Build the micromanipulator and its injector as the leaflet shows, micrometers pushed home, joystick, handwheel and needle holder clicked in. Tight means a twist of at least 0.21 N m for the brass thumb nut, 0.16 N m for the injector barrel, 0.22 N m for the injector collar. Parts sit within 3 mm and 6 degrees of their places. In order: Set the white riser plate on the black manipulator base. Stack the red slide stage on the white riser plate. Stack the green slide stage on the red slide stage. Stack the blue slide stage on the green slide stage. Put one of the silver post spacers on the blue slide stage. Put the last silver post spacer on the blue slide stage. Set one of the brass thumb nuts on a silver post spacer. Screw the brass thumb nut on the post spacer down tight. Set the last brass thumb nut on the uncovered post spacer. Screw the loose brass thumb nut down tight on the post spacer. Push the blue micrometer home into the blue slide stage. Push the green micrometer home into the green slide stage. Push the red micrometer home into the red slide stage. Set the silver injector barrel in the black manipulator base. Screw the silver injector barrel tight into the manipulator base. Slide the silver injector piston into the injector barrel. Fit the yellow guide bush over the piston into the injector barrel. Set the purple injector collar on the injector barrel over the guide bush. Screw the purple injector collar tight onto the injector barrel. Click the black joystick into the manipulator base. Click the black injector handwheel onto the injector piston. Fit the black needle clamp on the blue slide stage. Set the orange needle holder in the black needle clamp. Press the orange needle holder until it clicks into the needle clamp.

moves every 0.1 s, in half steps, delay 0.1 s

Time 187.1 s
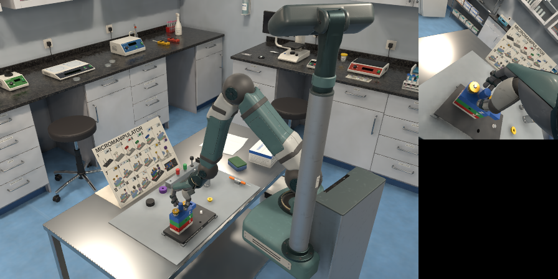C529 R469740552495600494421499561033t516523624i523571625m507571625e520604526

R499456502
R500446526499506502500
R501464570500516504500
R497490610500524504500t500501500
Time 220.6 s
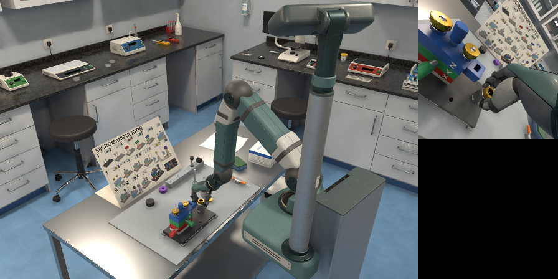C529 R489756575504600507423499564031t515524624i524569625m506569625e522616545

Rt500479500i500521500m500521500
Rt500486500
hold
Rt500499500
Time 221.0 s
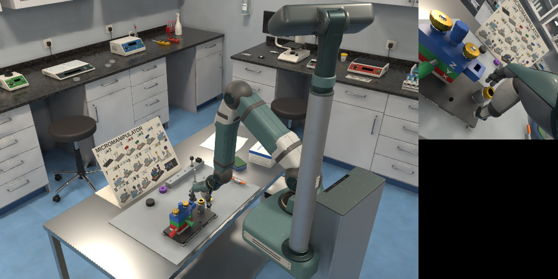C529 R489756574504600507423499564075t515502625i524591625m506592625e522616545

R498494504
R494482508497504501500
R487476516494510504500
R478480526491518507500
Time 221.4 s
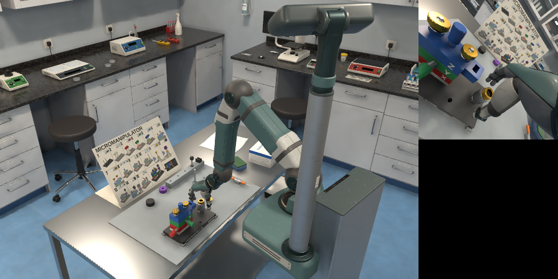C529 R488753576503600505425499566075t515502625i524592625m506592625e523614544

R466488523491514507500
R450496509495502502500
R448500510
R455498529
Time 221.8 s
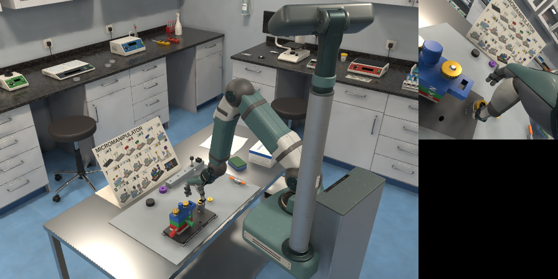C529 R479752579500600500428501570081t516496624i524592625m506592625e522615543

R481498546502504501500t500507501
R514500549502508501500t497507500
R539502532500510500500t493507500
R551502502500508500500t491503500
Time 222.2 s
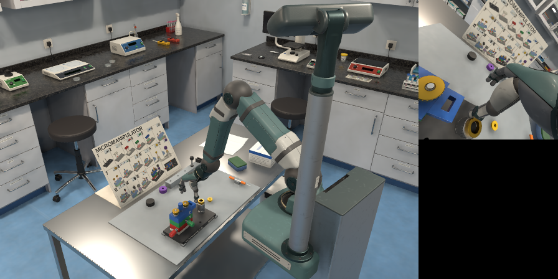C529 R480752588500600500432500574072t517505624i524592625m506592625e523616546

R539500475502502501500t496499500
R516500452502494501500t498495500
R488502451501490498500t501492500
R463502465498488499500t506491500
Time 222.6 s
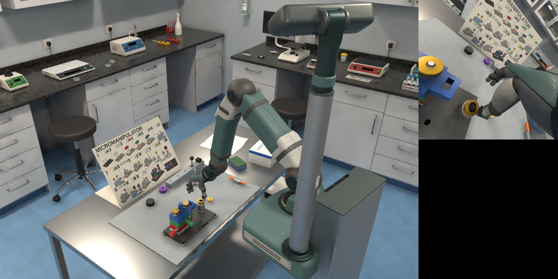C529 R484752582500600500431500573070t506507624i524592625m506592625e524614544

R450502494500492500500t510496500
R456500527500498500500t511503501
R480500548500504500500t506506501
R512500553499510502500t501507501
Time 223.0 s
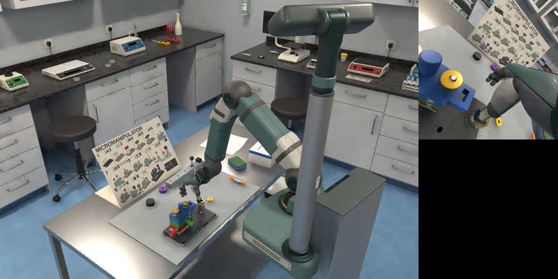C529 R476752582501600500428500570081t519496624i524592625m506592625e521617544

R538500533502512501500t496507500
R550502504502508501500t491505500
R541502474500500500500t491499500
R519504449501494498500t492493500
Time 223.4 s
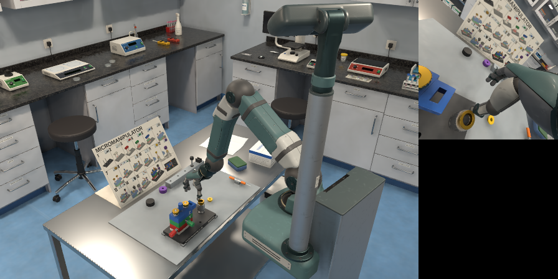C529 R483752587499600500434499575065t519512624i524592625m506592625e525615546

R490504448501488498500t496487500
R463504460500488500500t504484500
R451502488500492500500t510488500
R455500524500500500500t514499501
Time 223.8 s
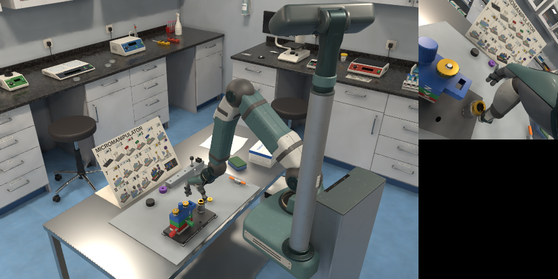C529 R479752578500600500428500569084t508493623i524592625m506592625e521616543

R477500549499506502500t511504501
R513500556499510502500t505507501
R529500540502510501500t499507501
R520500519t495505501
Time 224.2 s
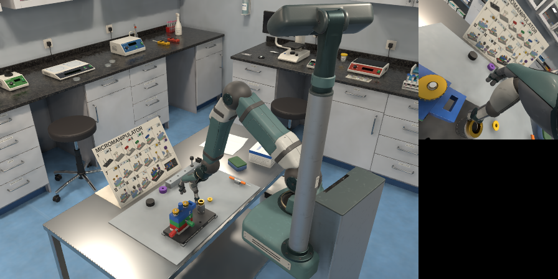C529 R479752588500600500432500574074t527502624i524592625m506592625e523617546

Rt493500500
Rt491499500
Rt490499500
Rt492498500
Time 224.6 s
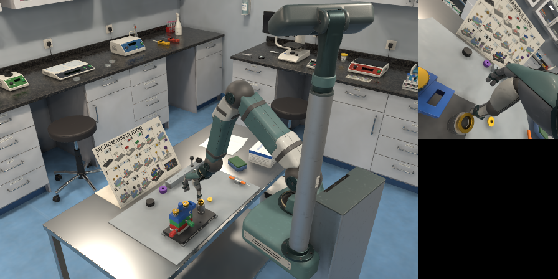C529 R480752588500600500432500574074t518503625i524592625m506592625e523617547

R503500499t498499500
R521500491500502500500t501499500
R536500481t502500500
R527500462498498499500
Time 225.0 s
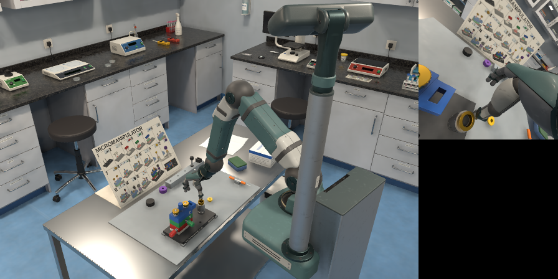C529 R483752587500600501433499574070t513507625i524592625m506592625e524616547

R503502447498492499500t502494499
R475500446500488500500t505493499
R455500462500488500500t509496500
R447500497500492500500t508500501
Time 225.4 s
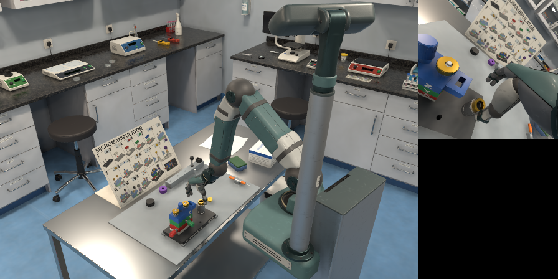C529 R481752578500600500428500570077t513499624i524592625m506592625e521615543

R459500530500500500500t501502501
R507498560499512502500t498502500
R553498570500520500500t498502500
R568500535500516500500
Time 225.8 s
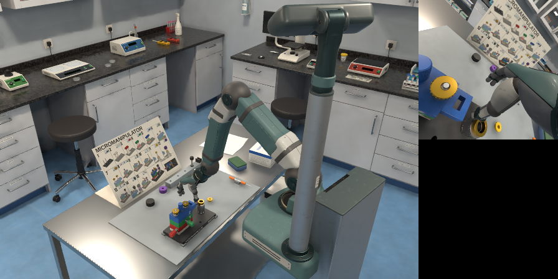C529 R479752587500600500432500574071t523506625i524592625m506592625e523617546

R555502484500504500500t490495499
R498500438502488501500t496497500
R445500425501478498500t499499500
R430502464500484500500
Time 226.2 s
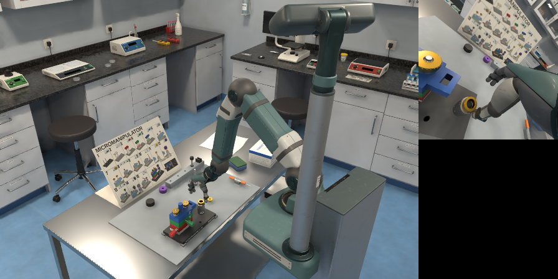C529 R483752580500600500430500572078t508499623i524592625m506592625e522615543

R448500519500496500500t508505501
R505500561500510500500t503503500
R554500573500520500500t501501500
R568500535500516500500t494500500
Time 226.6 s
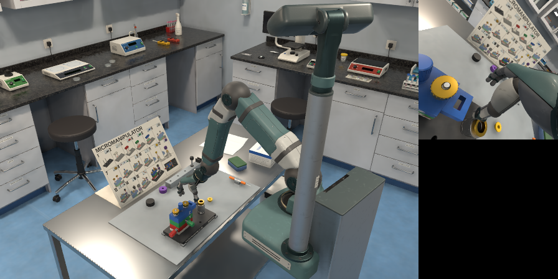C529 R480752587500600500432500573070t524507624i524592625m506592625e523617546

R553502481t490494500
R498500438500490500500t496496500
R444500426500480500500t499499500
R430502464500484500500
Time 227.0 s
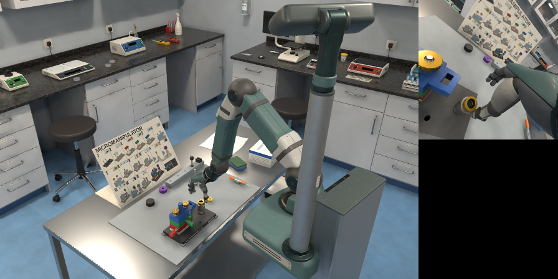C529 R483752581500600500431500572078t508499624i524592625m506592625e522615544

R447500519t508506501
R505500561500510500500t503503500
R555498571500520500500t501501500
R568500533500516500500t495500500
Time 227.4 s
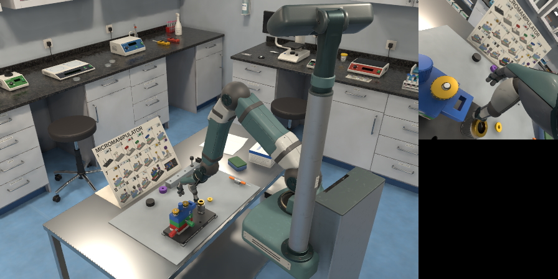C529 R478752585500600500431500572073t527504624i524592625m506592625e523617546

R555502484t487495500
R513502449502494501500t493494499
R476500438502486501500t498498500
R472500458500488500500t501500500
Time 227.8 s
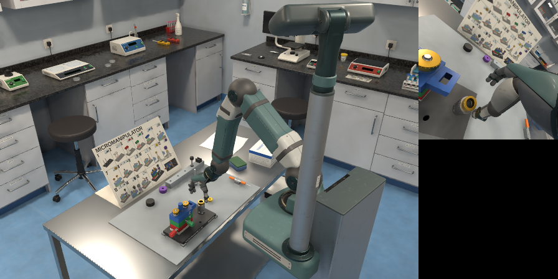C529 R484753580500600500431499572077t511500624i524592625m506592625e523615545

R487500484
Rt503502500
Rt502502500
R498500499
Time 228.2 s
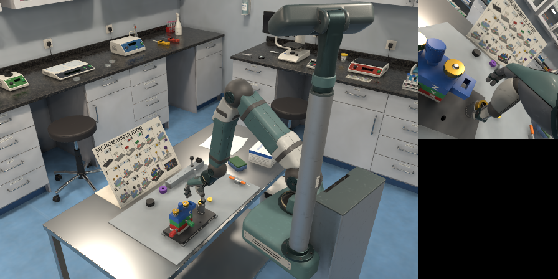C529 R483753578500600500430500571075t515502624i524592625m506592625e522615544

hold
Rt499500500
R499500502
hold
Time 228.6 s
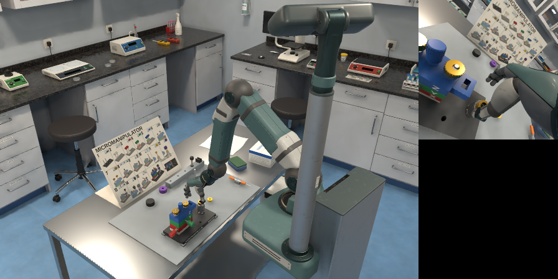C529 R482753578500600500429500571075t516502624i524592625m506592625e522615544

R498500499
hold
hold
R512506492509484493500t500501500i500487500m500488500
R522514483520466484500
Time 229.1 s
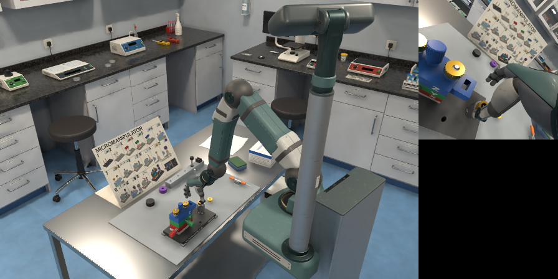C529 R483753578501600502427499568073t515502624i524589625m506590625e522615544

R527518477525460482500i500488500m500488500
R525518478522462483500t500507500i500501500m500501500
R517512485515476489500t500513500i500501500m500500499
Rt500511500i500498500m500497500
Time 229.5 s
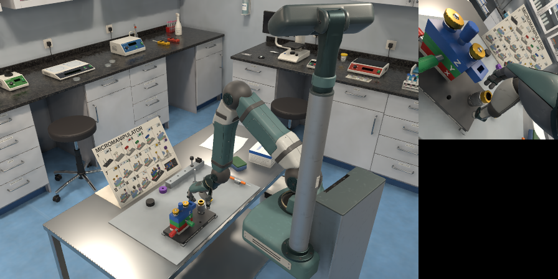C529 R488756574510598519412500548058t515508624i524581625m506582625e520617544

Rt500501500i500497500m500497500
Rt500503500i500494500m500494500
Rt500504500i500495500
Ri500495500m500495500
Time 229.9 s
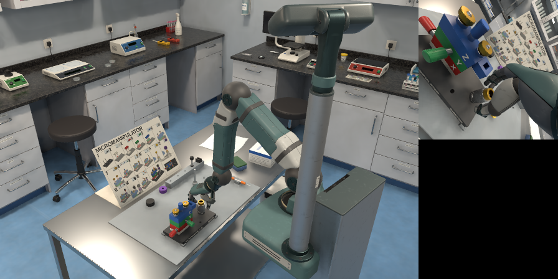C529 R488756574510598519412500547046t515514624i524575625m506576625e520617544

Rt500505500i500495500m500496500
Rt500504500i500495500m500496500
Rt500504500i500495500m501496500
Rt500504500i500495500m501496500
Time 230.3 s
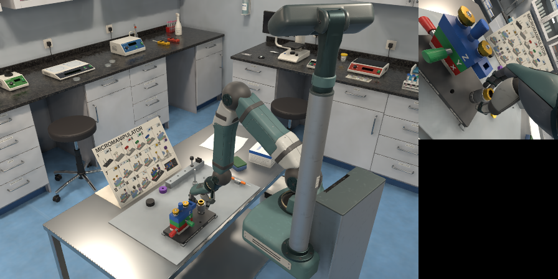C529 R488756574510598519412500547036t515519624i524569625m506571625e520617544

Rt500504500i500495500m500496500
Rt500504500i500495500m500496500
Rt500504500i500497500m500496500
Rt500504500i500500499m500495500
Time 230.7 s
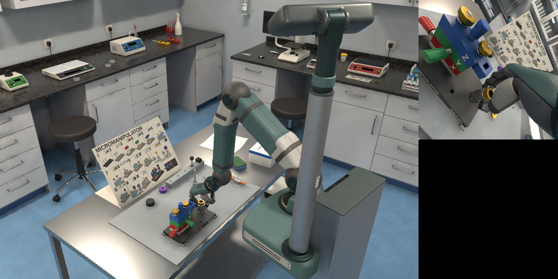C529 R488756574510598519412500547028t515523624i524565626m507567625e520617544

Rt500505500i500501500m500501500
Rt500506499i499495499m500497499
Rt501518495i498488497m499491496
Rt503529489i497482494m499484493
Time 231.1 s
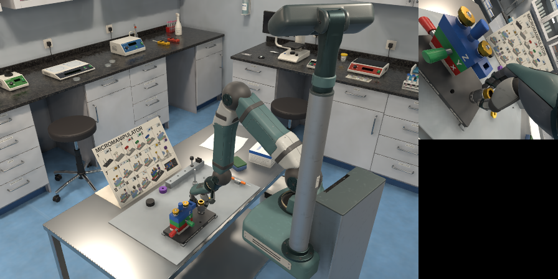C529 R488756574510598519412500547023t515527624i524563625m506565625e520617544

R500500500498502499500t503531488i497482494m499484493
R501500503492510503500t503532488i497482494m499483493
R502500505488520508500
R502500505485526511500
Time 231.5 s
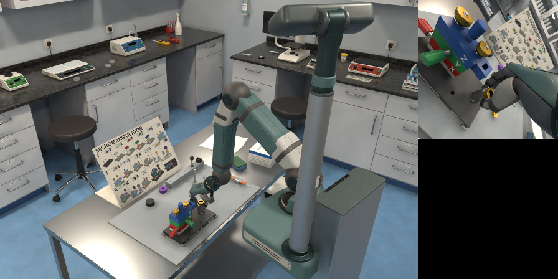C529 R488756574509599514415500553022t513527624i523562625m506565625e521617544

R504500506485528511500t506532487
R506500507484528513500
R506500507484530513500
R507500505486530513500
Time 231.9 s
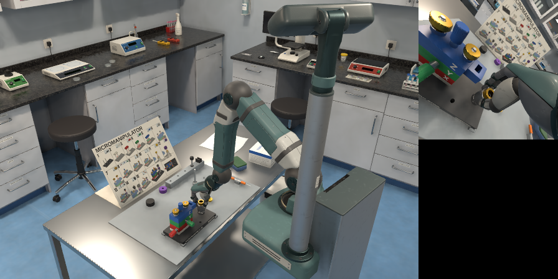C529 R488756574502600502427500569022t512527624i523561625m506565625e522617545

R507500505486528513500
R507500505487528514500
R507500503487530516500t510532487i498484494
R509500504489530517500
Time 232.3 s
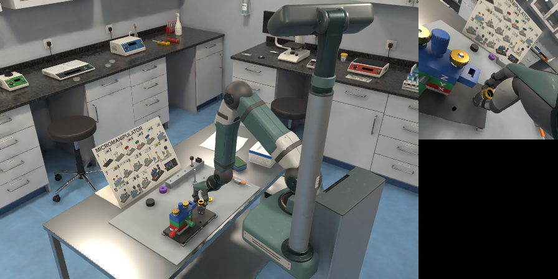C529 R488756574489599493444499583021t510527624i524561626m506566625e522617546

R507500503489526515500
R506500502493518510500t512532488
hold
Rt514531488i496484493m500481492
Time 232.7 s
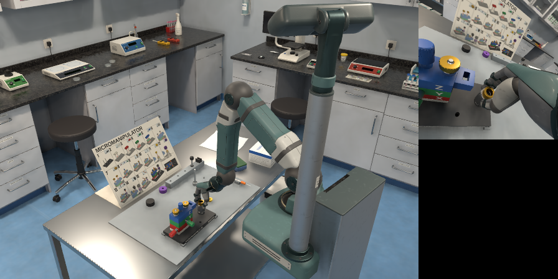C529 R488756574483598491452500588021t509528623i525561626m506566625e523618547

hold
Rt512524493i497487495m500486495
Rt504509499i499496499m499495499
Rt499499500i500501500m499501500
Rt499497500i499503500m499503500
Rt500496500i500505500m500505500
Rt503492500i499512499m500509500
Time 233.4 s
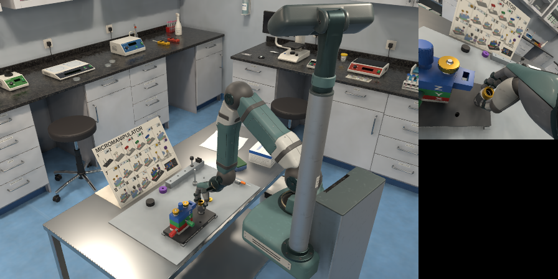C529 R488756575482598491453500588026t509525624i526564626m506569625e523618547

Rt505495500i498512499m500506500
Ri498507499m500501500
R500500500501498498500t503500500i499501500
R498500499509480489500i500498500
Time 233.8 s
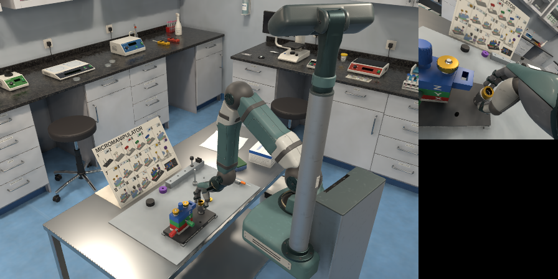C529 R489756575483598491453500588040t514520624i524575625m506574625e523618547

R494498498519460480500
R493498495527448472500t501501501m501500500
R494500493530442471500
R496500494530444471500
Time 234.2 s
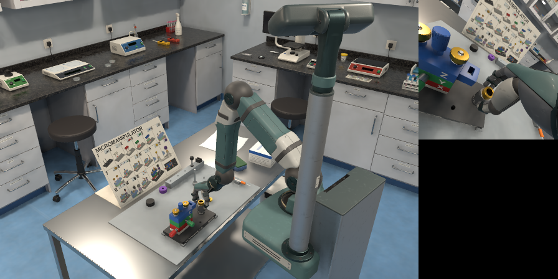C529 R488756574501600506426497567038t515520625i524574625m507573625e522617545

R496500494525450476500
R497500497515470485500
R499502497507488494500
hold
